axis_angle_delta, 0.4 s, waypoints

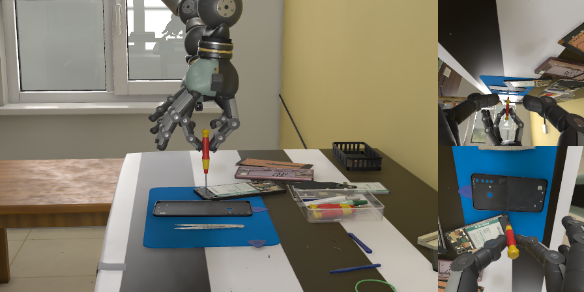R 349 44 807, -10 -1 -99, -99 -12 10, 6, tips 0 -13 144, 23 78 145, 0 10 146, -23 78 145. L 348 270 788, 0 -71 -71, 100 0 0, 29, tips 0 24 129, 23 -102 129, 0 -23 131, -23 -103 129. Base. Camera 321 -1054 1051, 4 97 -22, 100 -4 0

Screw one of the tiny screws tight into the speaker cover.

right position: -0.2 -0.2 0.0; rotation: 0.00 0.00 1.00 53.6; gripper: 0.0; thumb: 0.0 1.9 -0.9; index: 0.0 0.0 0.0; middle: 0.0 -2.8 -1.6; ring: 0.0 0.0 0.0
left position: 0.0 0.0 0.0; rotation: 1.00 -0.08 0.02 0.1; thumb: 0.0 0.0 0.0; index: 0.0 0.1 0.1; middle: 0.0 0.0 0.0; ring: 0.0 0.0 0.0
base: 0.0 0.0 0.0
